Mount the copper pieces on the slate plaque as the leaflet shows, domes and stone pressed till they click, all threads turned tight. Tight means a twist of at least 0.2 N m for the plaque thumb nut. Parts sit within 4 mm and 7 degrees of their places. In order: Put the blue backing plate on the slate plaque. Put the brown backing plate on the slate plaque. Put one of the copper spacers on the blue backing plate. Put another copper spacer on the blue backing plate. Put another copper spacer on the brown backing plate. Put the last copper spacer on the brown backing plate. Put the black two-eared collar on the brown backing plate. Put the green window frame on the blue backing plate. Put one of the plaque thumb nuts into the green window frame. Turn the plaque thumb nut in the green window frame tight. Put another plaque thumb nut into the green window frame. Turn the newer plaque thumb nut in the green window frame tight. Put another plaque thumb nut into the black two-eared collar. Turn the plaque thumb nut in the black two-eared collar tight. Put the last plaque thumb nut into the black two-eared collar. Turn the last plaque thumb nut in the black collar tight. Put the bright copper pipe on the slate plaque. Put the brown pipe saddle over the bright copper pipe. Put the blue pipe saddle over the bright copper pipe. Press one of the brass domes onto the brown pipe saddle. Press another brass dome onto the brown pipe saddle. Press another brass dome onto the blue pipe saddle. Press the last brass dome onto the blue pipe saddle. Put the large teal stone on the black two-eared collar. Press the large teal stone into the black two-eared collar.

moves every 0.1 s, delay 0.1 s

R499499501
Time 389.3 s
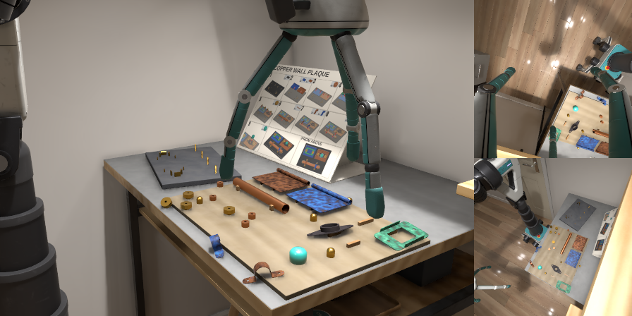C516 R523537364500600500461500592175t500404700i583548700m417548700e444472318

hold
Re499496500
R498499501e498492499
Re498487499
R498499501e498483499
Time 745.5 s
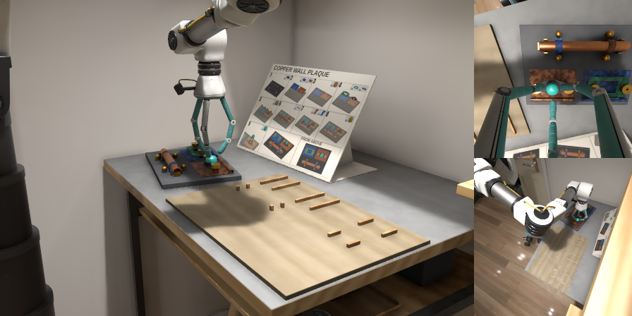C516 R483582543500600500519500598039t500474700i523513699m478513700e508480460

R499501500
R499502500
R498503500
R498504500
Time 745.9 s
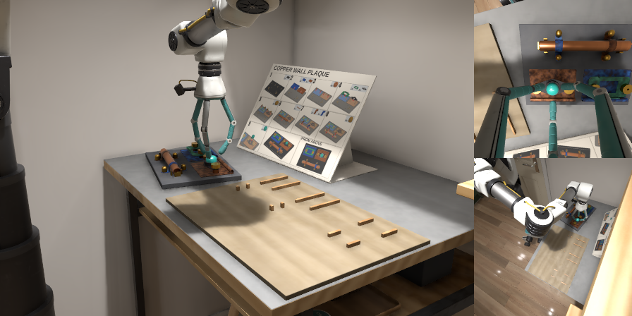C516 R483583543500600500519500598040t500474700i523513699m477513700e508480460

R498506499
R499507499
R499508500t500504500i498499500m503498500e499502501
R499506500t500506500i493496500m508495500
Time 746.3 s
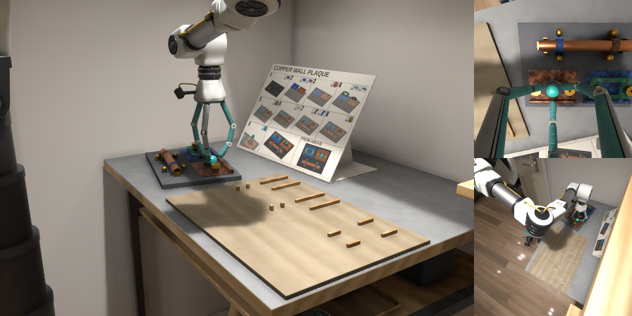C516 R483585543500600500519500598039t500474700i522513699m478513700e507481460

R499504500t500506500i491495500m509495500
Rt500506500i496498500m505497500
Rt500502499m502499499
Rt500508497i492495497m509495496
Rt500513495i484490494m517490493
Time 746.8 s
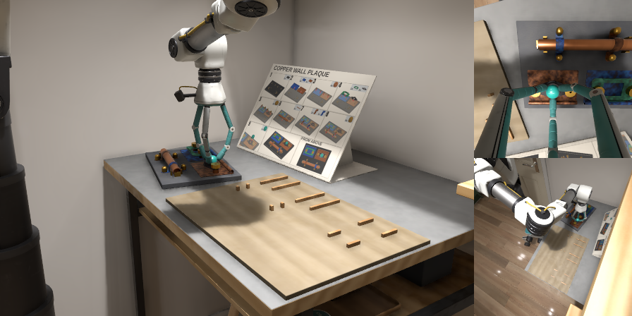C516 R483586543500600500519500598028t500480700i517510700m483510700e507481460

Rt500518494i478487491m522487491
hold
Rt500516495i480487492m521486492
R499497500
Rt500511497i487491495m515490495
R498496500
Rt500512496i485490494m515489494
Rt500514496i483489494m518488493
Rt500516495i481488492m520487492
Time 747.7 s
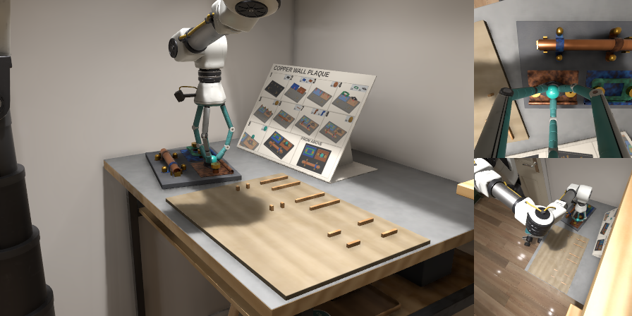C516 R483586543500600500519500598024t500481699i515510699m484510699e507481460

Ri480487492m521486491
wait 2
R499498500t500508497i490494496m511493496
R499499500t500501500i501500500m501500500
Rt500499500i501501500m499501500
Rt500499500i501501500m498501500
R499498500t500498500i501501500m498501500
R499496500t500498500i502501500m498501500
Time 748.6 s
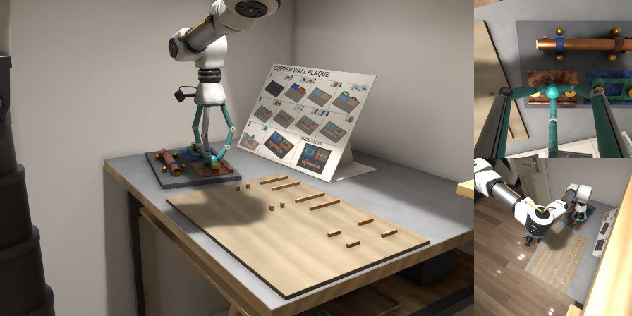C516 R483586543500600500519500598029t500478699i517511699m482511700e507481460

R499488500t500495500i505502500m495502500
R498479499t500496500
R498467499
R498458499
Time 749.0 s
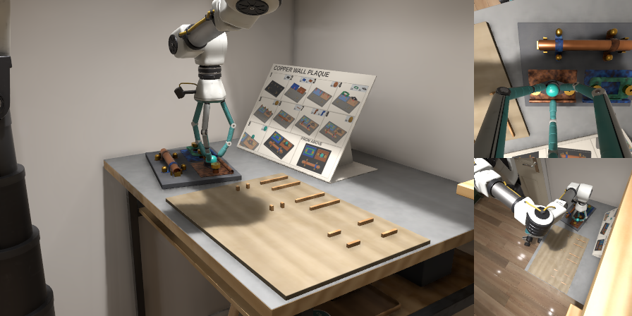C516 R483583543500600500519500598038t500474699i521513699m478513700e508480460

R499452500i501500500e507474495
R499452500e506474496
R499460500e505478496
R498471500
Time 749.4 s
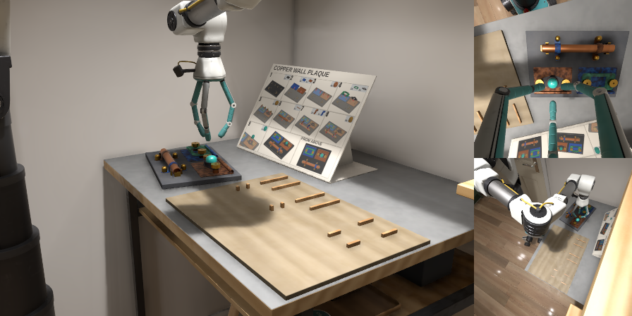C516 R483567543500600500519500598040t500474699i523513699m477513700e510470458

R498483500
hold
hold
hold
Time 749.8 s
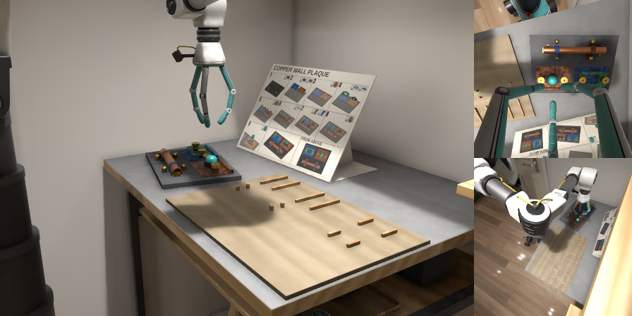C516 R483561543500600500519500598040t500474699i523513699m477513700e511468458

hold
hold
hold
hold
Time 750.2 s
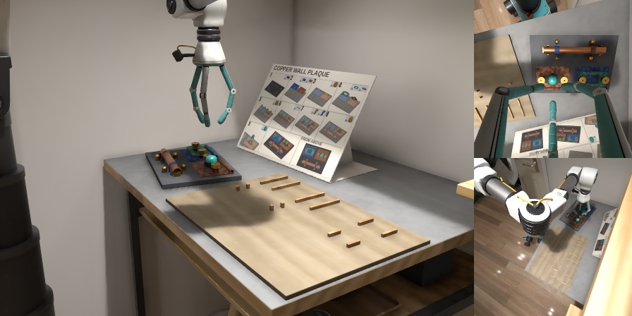C516 R483561543500600500519500598040t500474699i523513699m477513700e511468458

hold
hold
hold
hold
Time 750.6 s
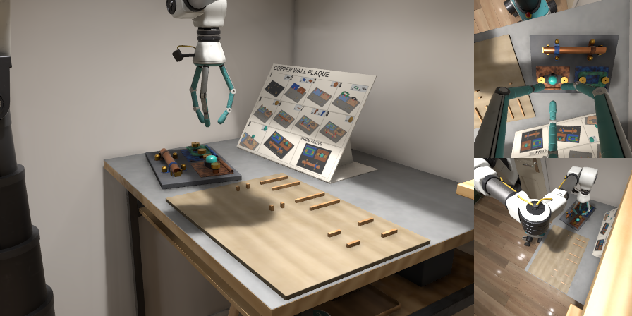C516 R483561543500600500519500598040t500474699i523513699m477513700e511468458

done
